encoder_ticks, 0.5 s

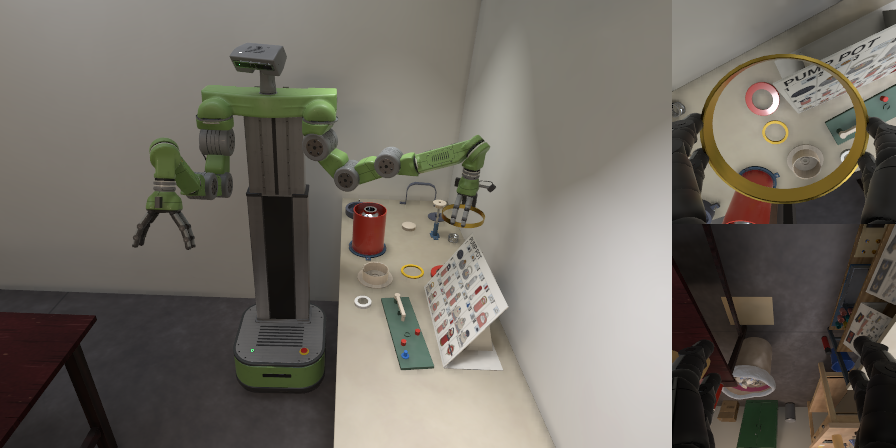R joints 3 22 79 37 118 150 25, 637 -225 418, 41 -2 -91, 0 100 -2, 126, tips 18 -74 147, 18 74 147, -18 74 147, -18 -74 147. L joints 70 48 58 9 116 152 -162, 276 736 344, -1 1 -100, 88 -47 -1, 126, tips 19 81 142, 18 -80 143, -18 -81 143, -18 81 142. Torso joints 710. Base. Camera 1682 257 1086, -87 1 -49, -1 100 2
2084,2295,2946,2471,3396,3753,2336,126,18,-74,147,18,74,147,-18,74,147,-18,-74,147,2844,2591,2704,2154,3368,3778,210,126,19,81,142,18,-80,143,-18,-81,143,-18,81,142,710,0,0,2048

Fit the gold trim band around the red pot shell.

2083,2294,2948,2470,3396,3755,2335,126,18,-74,147,18,74,147,-18,74,147,-18,-74,147,2697,2556,2741,2171,3320,3838,353,126,17,68,147,19,-61,149,-17,-60,150,-17,56,150,710,0,0,2048
